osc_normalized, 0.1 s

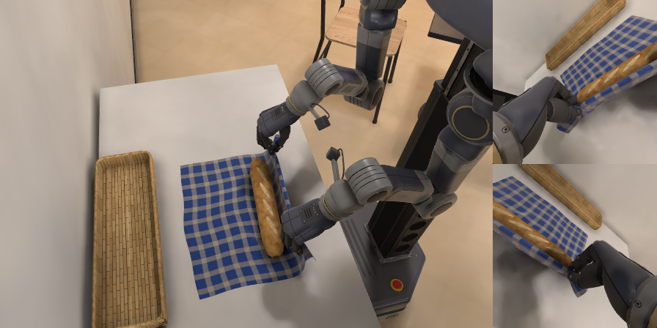R 386 -37 84, 0 1 -100, 100 -5 0, 0, tips 15 38 125, 22 50 126, 5 48 125, -12 47 122, -28 49 109. L 404 221 85, 0 0 -100, -100 5 0, 0, tips 15 -39 125, 20 -51 126, 4 -48 125, -12 -47 122, -28 -49 110. Base. Camera 606 608 904, -14 -59 -79, -97 23 0

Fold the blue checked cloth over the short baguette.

[0.083, -0.008, -0.001, 0.000, 0.000, 0.000, 1.00, 0.000, 0.000, 0.000, 0.000, 0.000, 0.000, 0.000, 0.000, 0.000, 0.000, 0.000, 0.000, 0.000, 0.000, 0.000, 0.077, -0.007, -0.007, 0.000, 0.000, 0.000, 1.00, 0.000, 0.000, 0.000, 0.000, 0.000, 0.000, 0.000, 0.000, 0.000, 0.000, 0.000, 0.000, 0.000, 0.000, 0.000, 0.000, 0.000, 0.000]
